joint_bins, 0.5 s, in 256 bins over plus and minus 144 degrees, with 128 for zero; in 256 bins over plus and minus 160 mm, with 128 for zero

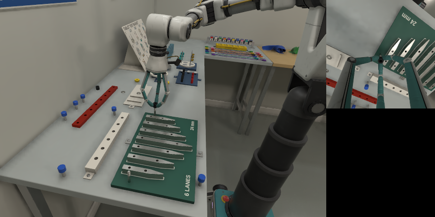R joints 70 33 -89 113 70 -87 -9, 496 -56 75, 0 0 -100, 0 100 0, 12, tips 0 -12 198, 10 6 199, -11 6 199. Torso joints 474. Base. Camera 378 591 473, 11 -84 -54, -98 -17 7

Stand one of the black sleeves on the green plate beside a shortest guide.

127 128 128 128 127 129 128 0 128 128 128 128 128 128 128 128 128 128 128 128 128
